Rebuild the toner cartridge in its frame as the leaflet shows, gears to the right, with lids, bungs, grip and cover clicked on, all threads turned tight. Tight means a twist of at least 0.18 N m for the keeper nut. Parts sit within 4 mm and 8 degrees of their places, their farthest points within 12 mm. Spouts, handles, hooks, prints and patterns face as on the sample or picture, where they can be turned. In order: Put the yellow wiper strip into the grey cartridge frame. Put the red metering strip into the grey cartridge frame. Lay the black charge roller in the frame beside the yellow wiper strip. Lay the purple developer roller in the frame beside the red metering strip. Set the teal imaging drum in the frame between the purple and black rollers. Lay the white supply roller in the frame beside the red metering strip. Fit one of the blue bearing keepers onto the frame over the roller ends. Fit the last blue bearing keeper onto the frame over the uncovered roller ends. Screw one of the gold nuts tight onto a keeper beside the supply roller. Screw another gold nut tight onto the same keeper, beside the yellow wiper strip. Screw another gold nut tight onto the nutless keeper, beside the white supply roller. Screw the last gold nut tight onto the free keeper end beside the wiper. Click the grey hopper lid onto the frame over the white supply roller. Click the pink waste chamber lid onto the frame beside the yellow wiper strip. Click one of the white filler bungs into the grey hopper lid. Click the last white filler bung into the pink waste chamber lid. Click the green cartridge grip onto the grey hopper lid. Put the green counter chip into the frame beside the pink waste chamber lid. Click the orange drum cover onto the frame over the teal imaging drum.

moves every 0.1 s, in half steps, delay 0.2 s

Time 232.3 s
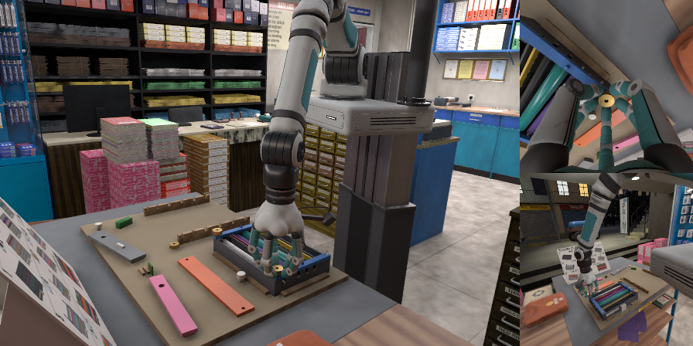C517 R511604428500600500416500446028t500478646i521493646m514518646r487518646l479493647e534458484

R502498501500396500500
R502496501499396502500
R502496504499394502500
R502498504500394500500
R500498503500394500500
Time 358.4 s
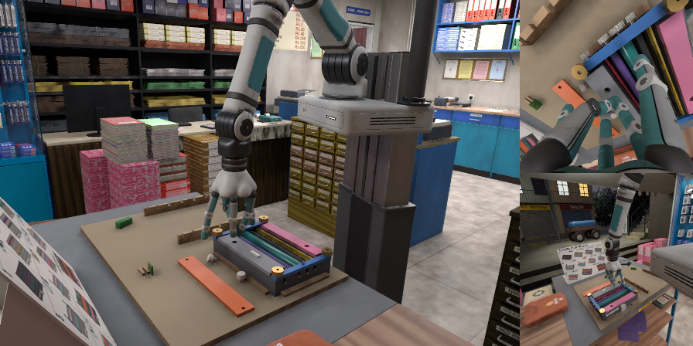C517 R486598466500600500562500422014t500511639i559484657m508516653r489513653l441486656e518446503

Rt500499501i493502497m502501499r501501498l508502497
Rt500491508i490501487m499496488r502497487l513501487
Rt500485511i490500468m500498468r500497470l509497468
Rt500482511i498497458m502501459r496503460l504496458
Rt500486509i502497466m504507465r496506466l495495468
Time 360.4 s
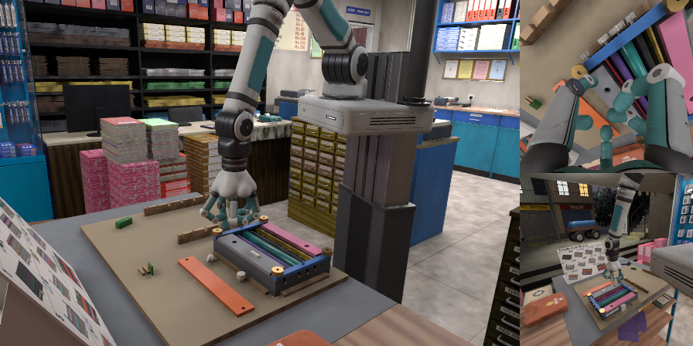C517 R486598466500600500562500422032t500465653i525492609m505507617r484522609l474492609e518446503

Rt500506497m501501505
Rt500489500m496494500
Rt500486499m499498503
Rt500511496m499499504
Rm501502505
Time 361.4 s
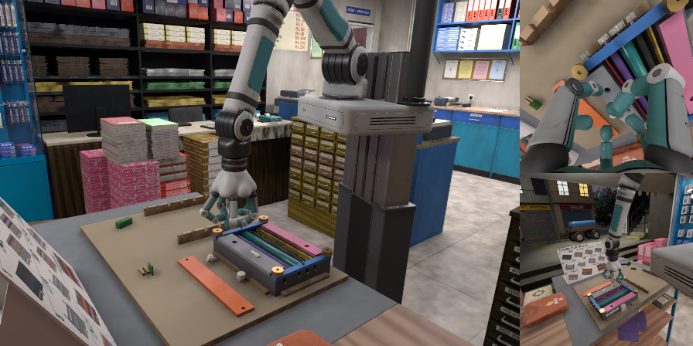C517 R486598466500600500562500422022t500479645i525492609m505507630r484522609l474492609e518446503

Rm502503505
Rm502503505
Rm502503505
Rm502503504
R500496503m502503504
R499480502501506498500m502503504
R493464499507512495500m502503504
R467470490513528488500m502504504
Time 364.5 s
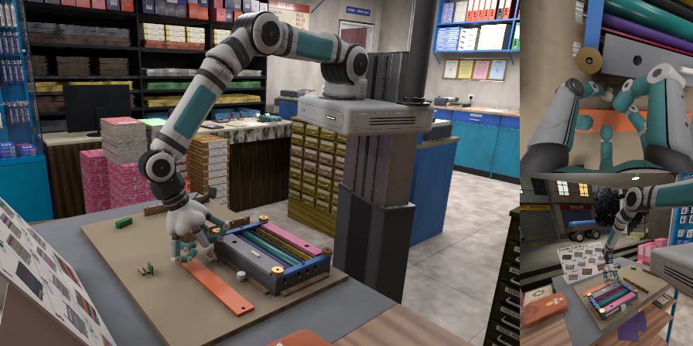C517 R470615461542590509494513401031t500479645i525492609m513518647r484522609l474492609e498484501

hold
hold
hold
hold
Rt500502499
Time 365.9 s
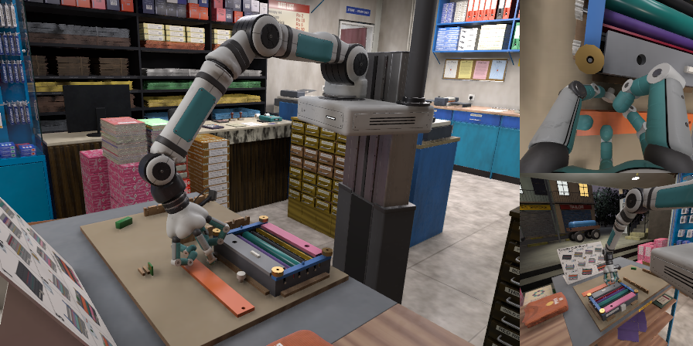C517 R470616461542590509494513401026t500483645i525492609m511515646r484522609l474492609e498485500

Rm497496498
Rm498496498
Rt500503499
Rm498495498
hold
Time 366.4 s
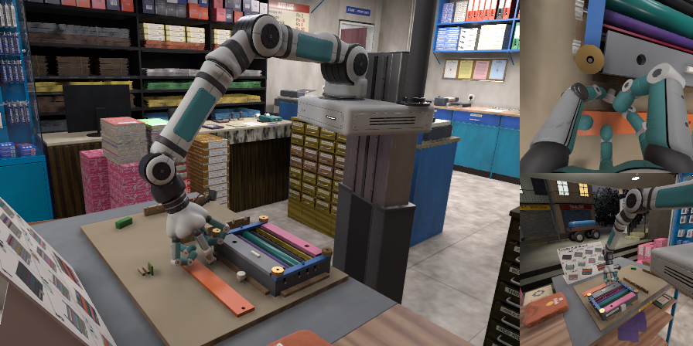C517 R470616461542590509494513401024t500486645i525492609m510516646r484522609l474492609e498485500

hold
hold
hold
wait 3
R502500501
hold
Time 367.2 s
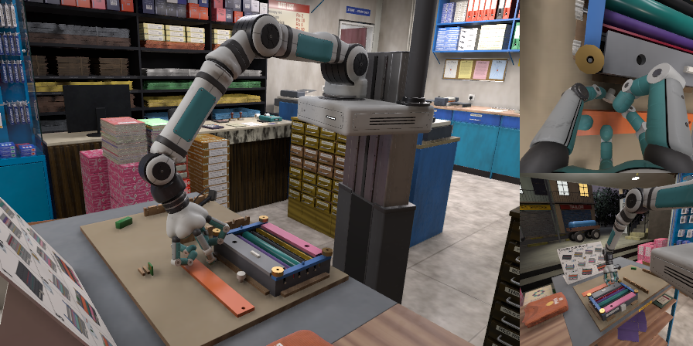C517 R470616461542590509494513401024t500485646i525492609m510515646r484522609l474492609e498485500

hold
R502480501499504507500
R501462498495510515500
R496456489495514522500
R491466479495516527500
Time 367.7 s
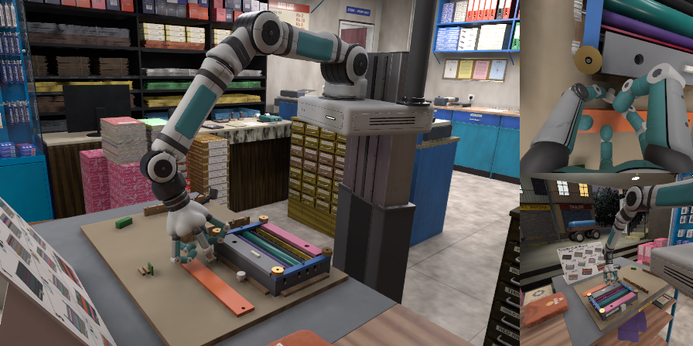C517 R470615460540591509492513401024t500485646i525492609m510515646r484522609l474492609e498484500

R485480471497518531500
R486492470498518530500
R488498471498518530500
R487498473499518531500
R487496473501518533500
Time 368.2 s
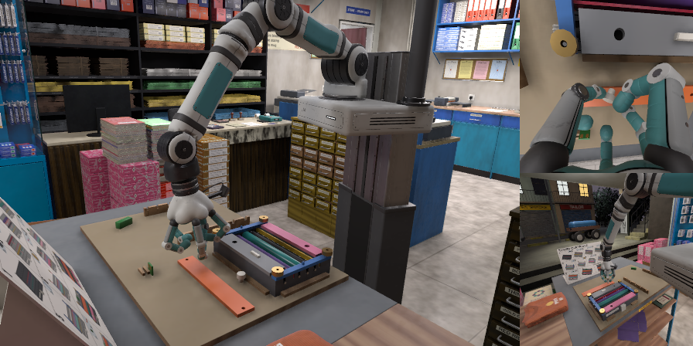C517 R466609453515599500474504404024t500485646i525492609m510515646r484522609l474492609e504470500

R489498472501518533500
R488498474502518531500
R488498474502518531500
R489498472505518531500
R489498472505518531500
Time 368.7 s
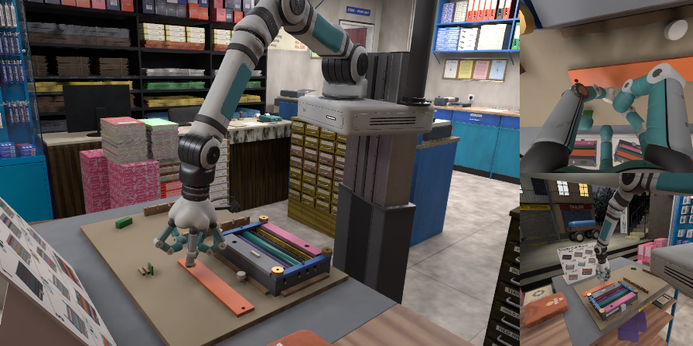C517 R461609445486599501458495409024t500485646i525492609m510515646r484522609l474492609e511467494

R487498473505520531500
R485498471508520531500
R485500469509518532500
R485498466509518532500
R483498464511518530500
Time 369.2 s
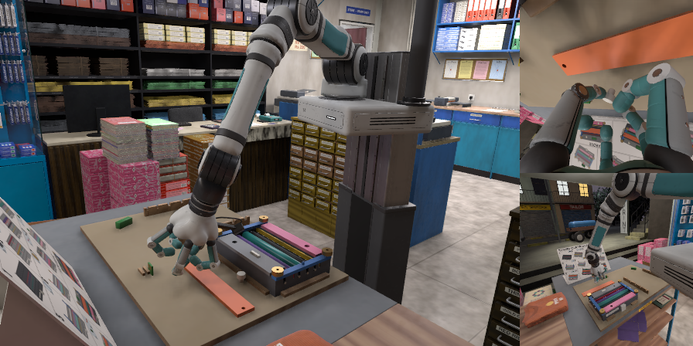C517 R457609437460591512446487417024t500485646i525492609m510515646r484522609l474492609e518473487

R483500464511518528500
R487508473510514522500
R492512482507510517500
R497510492
R498504499502502504500
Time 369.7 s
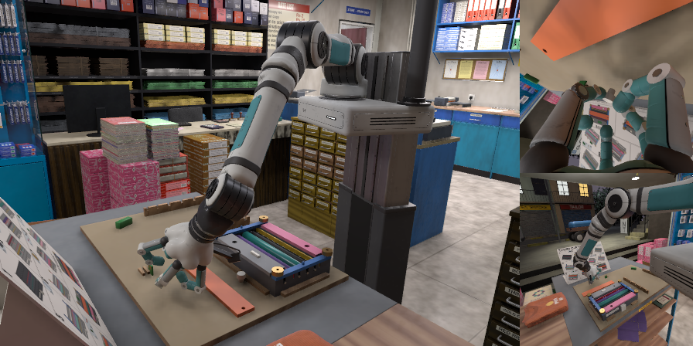C517 R452610428443578527438481424024t500485646i525492609m510515646r484522609l474492609e523491479

hold
hold
hold
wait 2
R503504503
R503510503
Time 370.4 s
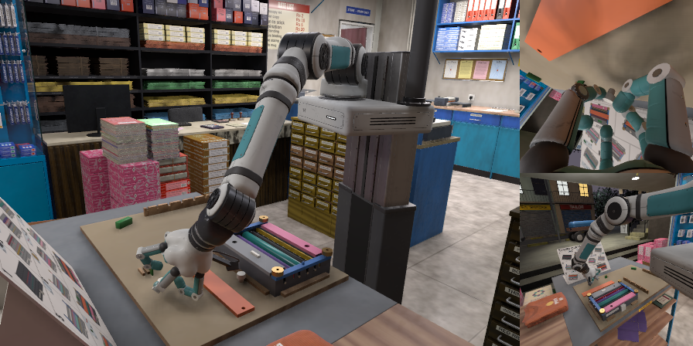C517 R451611428441575529437480425024t500485646i525492609m510515646r484522609l474492609e524497478

R500512503
R500510503
hold
R503500503
hold
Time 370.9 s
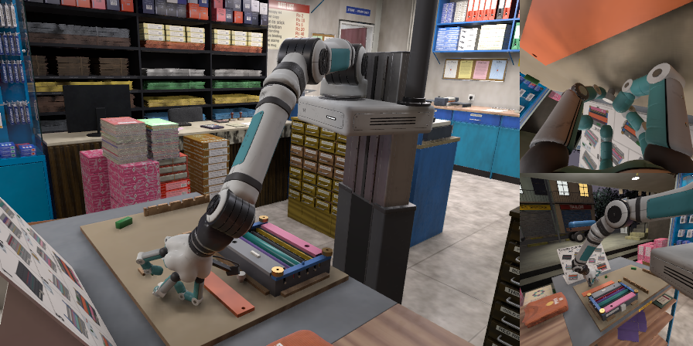C517 R451614428441575529437480425024t500485646i525492609m510515646r484522609l474492609e524499478

hold
Rt500497500m501502500
Rt500496501
Rm502501500
Rt500496500m502501500
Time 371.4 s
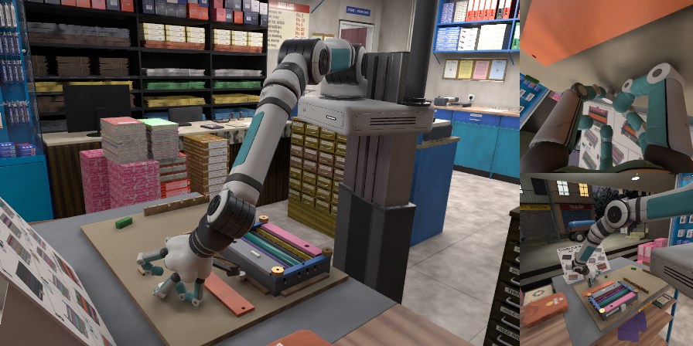C517 R452614427441575529437480425025t500484646i525492609m510516646r484522609l474492609e524500478

Rt500496500m502501500
Rt500496500m502502500
Rt500496500m502502500
Rt500496500m502502501
Rt500498500
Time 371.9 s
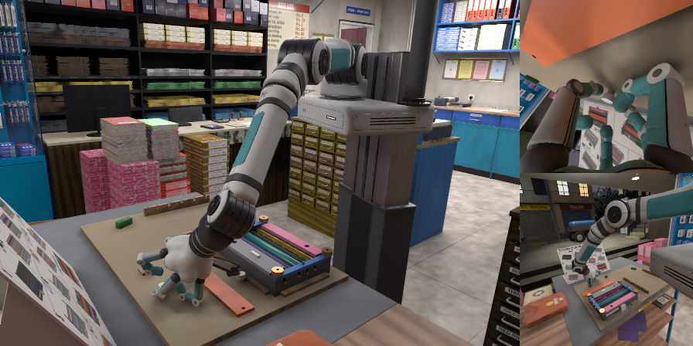C517 R452614427441575529437480425031t500478647i525492609m513518646r484522609l474492609e524500478

Rt500500499
Rt500502499
hold
Rt500502499
hold
R500494503t500501499
R500484503t500501499
R500474503t500501499
R502472501t500501499
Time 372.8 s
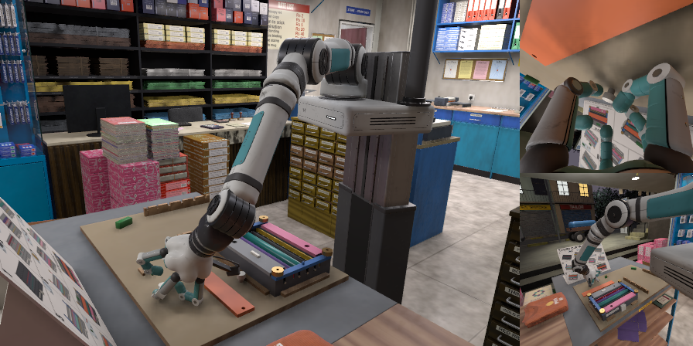C517 R451614427441575529437480425033t500478645i525492609m515520647r484522609l474492609e524499478

R502476504t500501499
R502482504t500501499
R502488504
hold
R502496501t500501499
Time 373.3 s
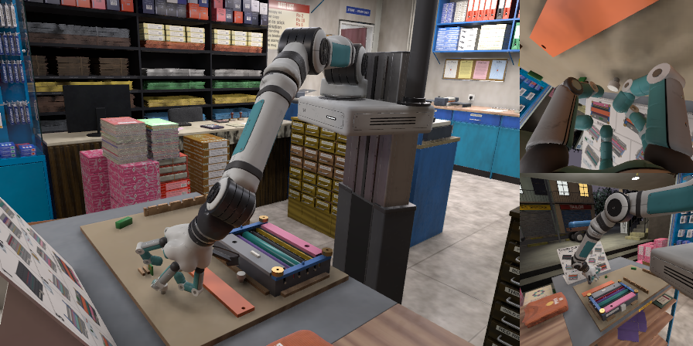C517 R451608428441575529437480425032t500480643i525492609m515520647r484522609l474492609e524494478

Rt500500499
Rt500499500
Rt500499500
Rt500500499
Rt500501499
Rt500502499
R500494503t500502499
R500476503t500501500
R502456504
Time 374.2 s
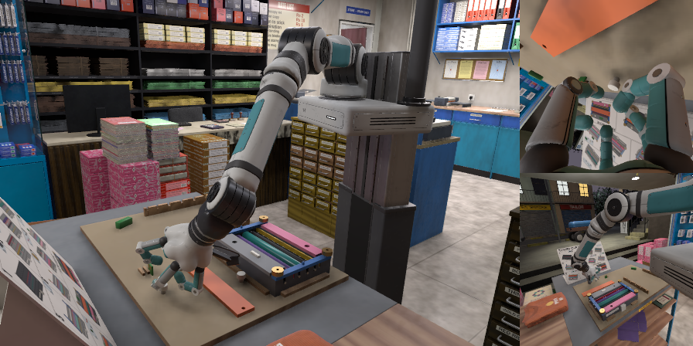C517 R451608427441575529437480425031t500481641i525492609m515520647r484522609l474492609e524494478

R503446503t500500499
R503454503t500499500
R502472501t500499500
Rt500501499
R500496503t500501499
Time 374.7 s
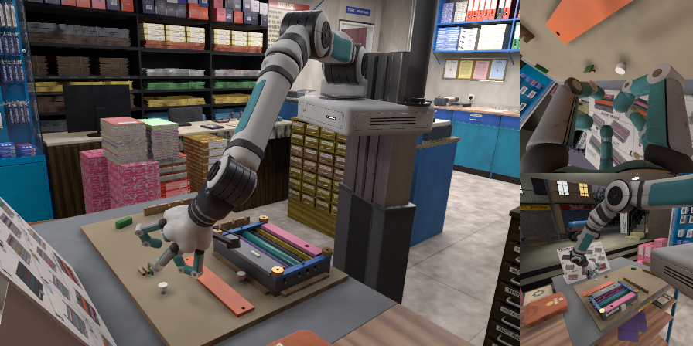C517 R452598427441575529437480425031t500481641i525492609m515520647r484522609l474492609e524485479

Rt500501499
hold
Rt500500501
hold
Rt500500499
R502496504t500499500
Rt500500499
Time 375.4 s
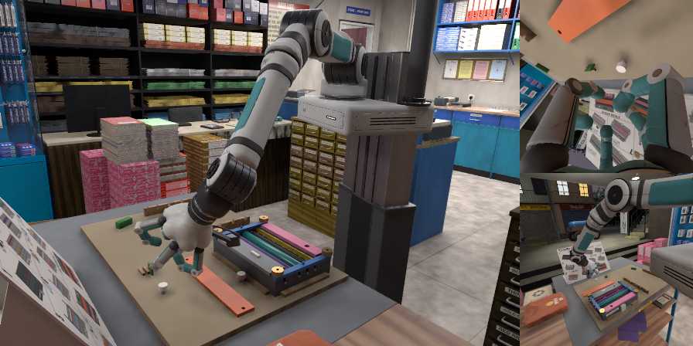C517 R451598427441575529437480425030t500482641i525492609m515520647r484522609l474492609e524485479

Rt500501499
hold
Rt500497502i502499505m502503501r499501504l498499505
Rt500480509i516495524m511515505r494508521l484495524
Rt500454513i550484535m518526506r480527537l452485536
Rt500443507i572476522m531543500r471540533l424475518
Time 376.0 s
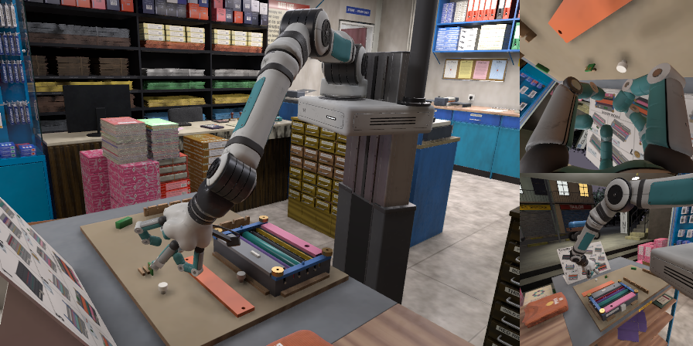C517 R451598428441575529437480425032t500481640i526492612m516521648r484522611l473491612e524484479

Rt500453500i567478500m524534498r469542517l436479502
Rt500472496i542486486m517523496l461487488
Rt500487496i520494487m511515495l484495491
Rt500492497i509497493r497504498l492497494
Rt500494498r499501499l494498495
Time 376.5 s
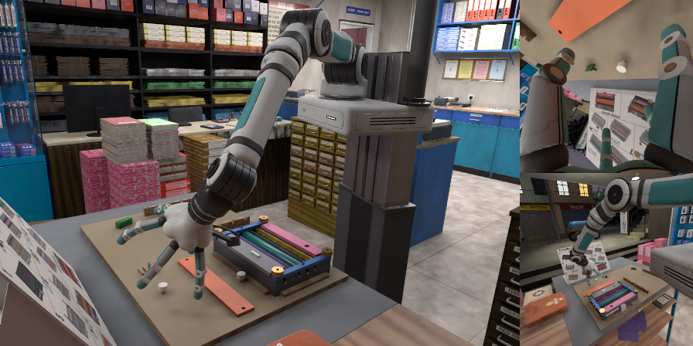C517 R451598428441575529437480425152t500416649i606465634m547565650r448571648l395466636e524484479

Rt500496499
Rt500499500l497499497
R500488503497500497500t500508500m498498500r502497500
R500470503494502492500t500511500m496495500r505494500
R497476503486506477500t500512500m495492500r506492500
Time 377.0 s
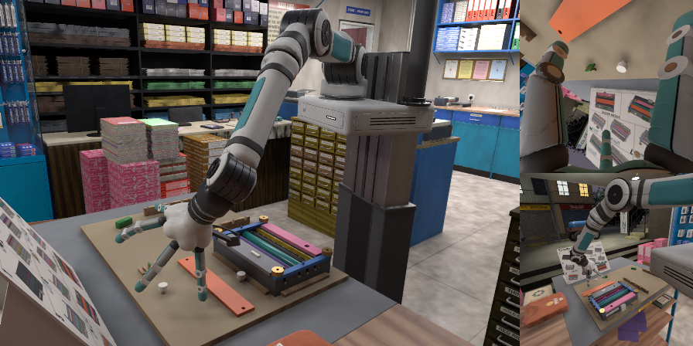C517 R452598428441576529437480425158t500409647i613463629m553572647r447572646l389464631e524484479

R495510506477510456500t500510500m494492500r506492500
R492538506467510443500t500507500m494491500r506492500
R493550505464512440500t500505500m494492500r506492500
R495552503466512442500t500504500m494492500r507491500
R497546503474508457500t500505500m494492500r507491500
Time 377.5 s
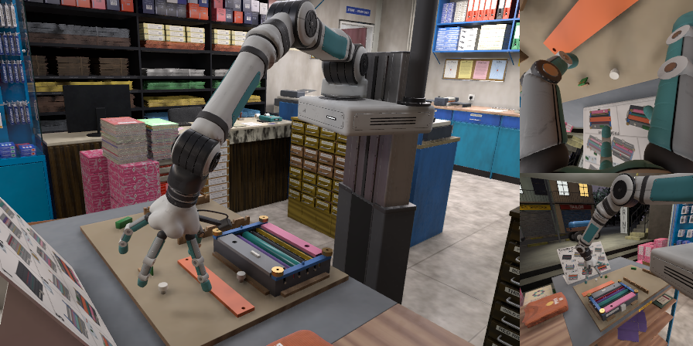C517 R451600428472595516427490433133t500426647i613463629m544561647r456560647l389464631e517479485

R499534502483504477500t500506500m494492500r507491500
R503520503491502489500t500507500m494491500r507491500
R502508504t500508500m494491500r507490500
Rt500508500m493491500r507490500
R502500504498500499500t500508500m493491500r507490500
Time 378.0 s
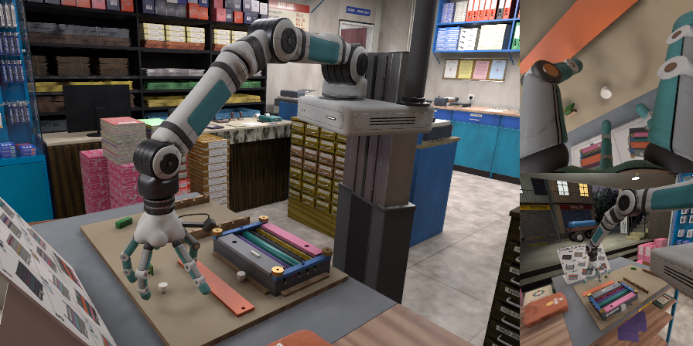C517 R451610427499600500422500438106t500435647i613463629m535548647r466547647l389464631e507488490

Rt500508500m493491500r507490500
Rt500508500m493490500r507490500
Rt500509500m493490500r507490500
Rt500510500m493490500r507491500
Rt500511500m493490500r507491500
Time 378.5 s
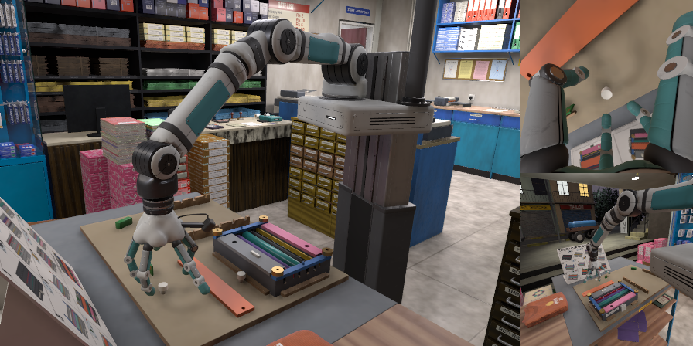C517 R451610427500600500422500438075t500447647i613463629m525535647r476533647l389464631e506489491

Rt500511500m493490500r507490500
Rt500511499m493490499r503495499
Rt500511499m496494499r503495499
Rt500511500m497496500r502497500
Rt500511500m498498500
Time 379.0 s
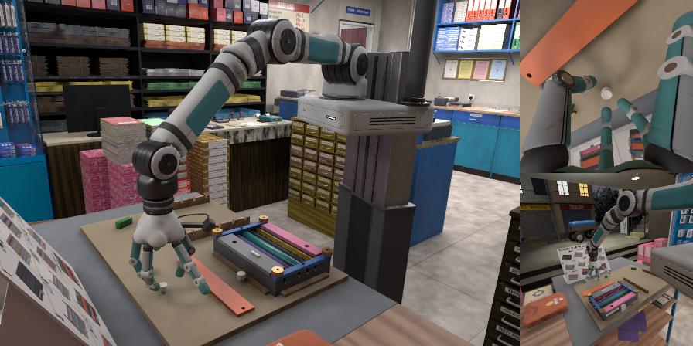C517 R451610427500600500422500438042t500464647i613463629m515521647r485521647l389464631e506489491

Rt500501500m498498500r501499500l499500499
Rt500501500m499499500r501499500
Rt500502500
Rt500505500l498499498
Rt500503500
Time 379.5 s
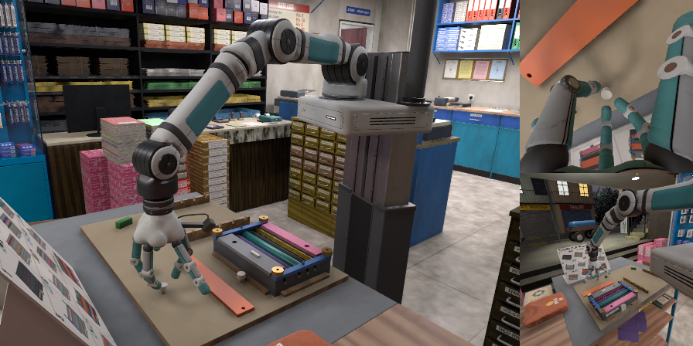C517 R451610427500600500422500438032t500473647i613463629m513518647r487518647l389464631e506489491

Rt500503498i499500501m498497498r502497498l498499498
Rt500501500i500500499m500500499r500500499
hold
Rt500500501r499501501
Ri504499496m501501501
R502498501i504499496
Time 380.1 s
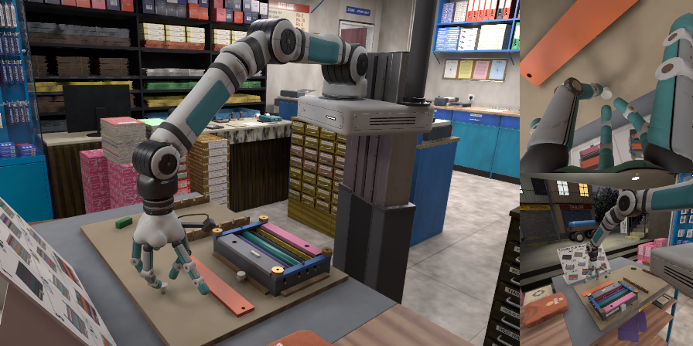C517 R451610427500600500422500438027t500478646i611464631m512517646r488517646l389464630e506489491

R502504501
R503510503i504499496
R502512504
R500510503
R500504503500500500500
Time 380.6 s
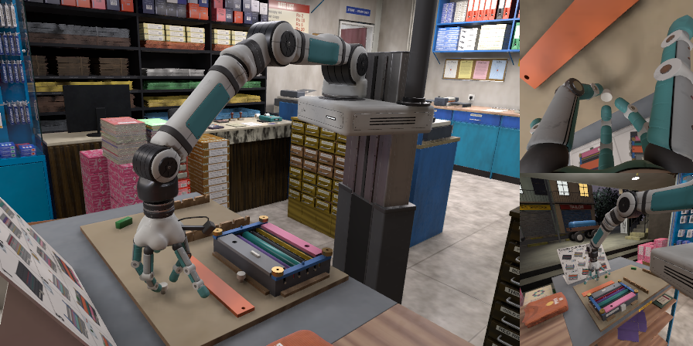C517 R451612427500600500422500438028t500478646i611464631m513518647r487518647l389464630e506490490

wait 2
Rt500501500i502499498m499499500r501499500
Rt500504500m497496500r503496500
Rt500505500m497495500
Rt500505500m497495500r503496500
Rt500505500m496495499r503495499
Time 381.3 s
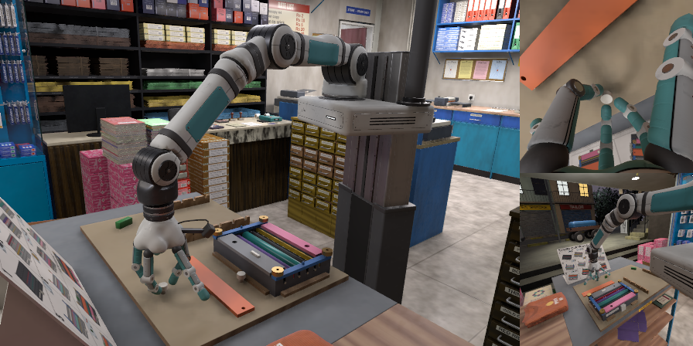C517 R451613427500600500422500438024t500480647i611464631m512516647r488516647l389464630e506492490

Rt500505500m496495499r503496499
Rt500500499m499499499r501499499
Rt500504497i500500499m497496497r503497498
Rt500508495i498501502m495494495r505494496l502501502
Rt500512494i494502505m494492495r506492495l506502505
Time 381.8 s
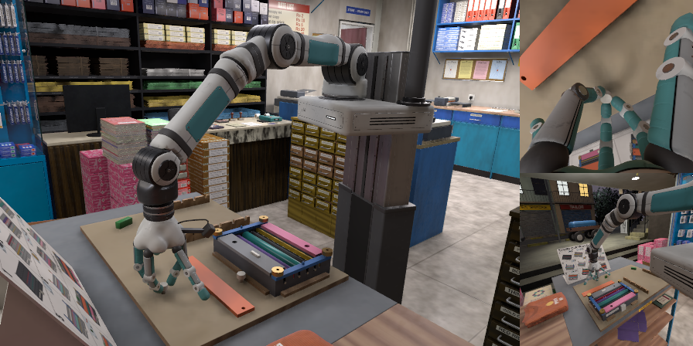C517 R451613427500600500422500438016t500483647i612464630m509513647r490513647l389464630e506492490

Rt500511494i494502505l508503507
R502496501i493502505
R502492501i494502505m494492495l506502505
R502476504i494502504
R503458505i494502504
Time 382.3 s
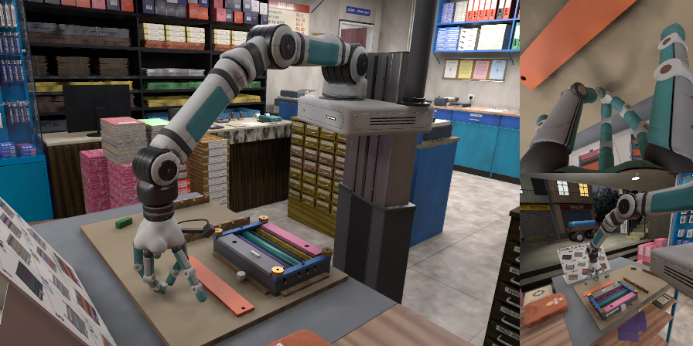C517 R451613427500600500422500438014t500485646i603467637m509512647r491512646l396466637e506492490

R513440516
R529430530i496501502l502500501
R548438552
R563462570i497501502
R571484580i496501502l502501501
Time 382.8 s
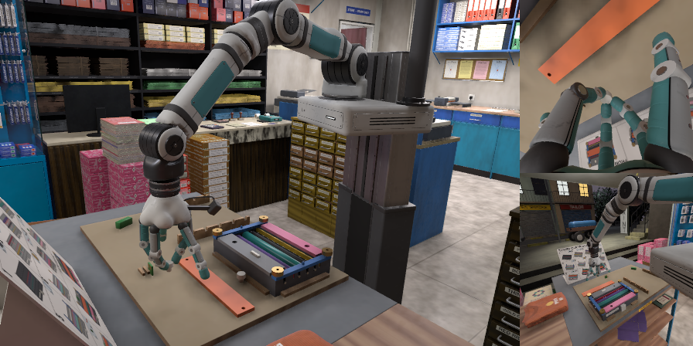C517 R455600431500600500422500438014t500485646i596469642m509512647r491512646l400467640e508478492

R573494581l503501502
R576498581i499500501l504502502
R576498581i499501500
R572498578
R565498572i500500499l504501502
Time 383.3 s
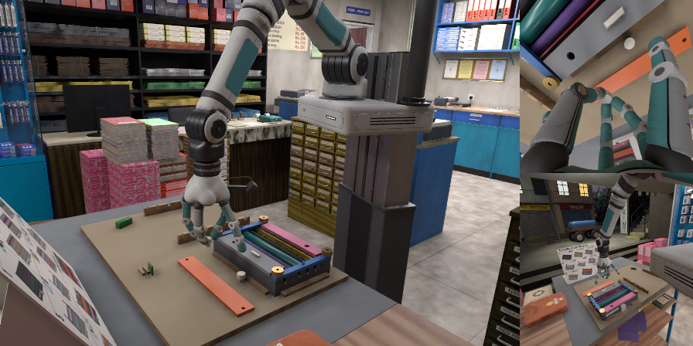C517 R474597452500600500422499438014t500485646i593470644m509512647r491512646l404469642e514455499

R545504552i498500501m495492495l504501502
R523512528
R509512511t500509495r506492495l503501501
R505508507
hold
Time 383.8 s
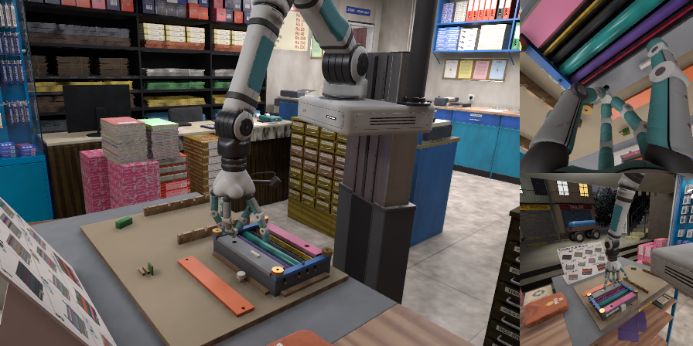C517 R486599465500600500422500438014t500485646i590471645m509512647r491512646l409470644e518447503

hold
hold
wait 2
R502500501503500503500
R504502501506500508500
R506506500506500511500
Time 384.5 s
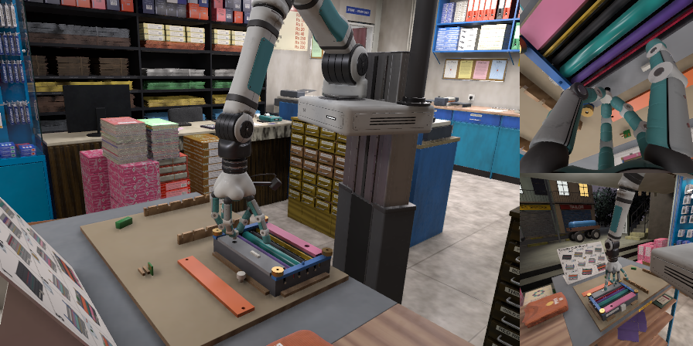C517 R486600466500600500422500438014t500485646i589471646m509512647r491512646l411471645e518447503

R504508498
R503510500
R500510503
R500508503
hold
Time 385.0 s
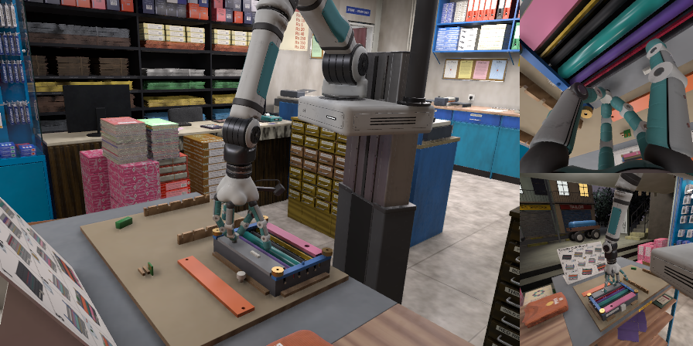C517 R487602465495600504421498438014t500485646i589471646m509512646r491512646l411471645e519449500

hold
R502510504
R503516505t500517490i503499498m491487491r509487491l497499499
R505522507t500526482m485480484r514480484
R503524508t500528480i502500499m484478482r515479482l499500500
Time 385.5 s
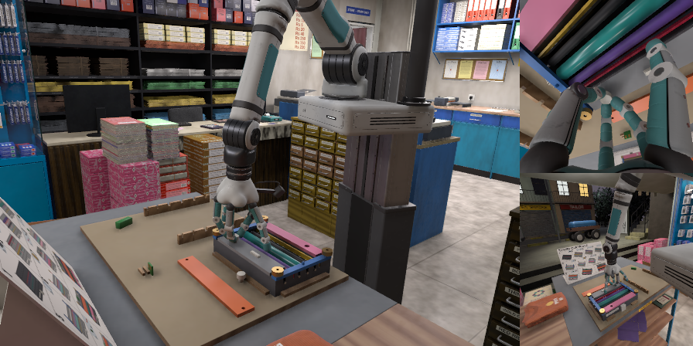C517 R486603465495600504422498438014t500485646i589471646m509512646r491512646l411471645e519450500

R505528510t500528480i499500500l501501501
R506532511i498501501r515479483l502501501
Rt500527480
hold
R503518508
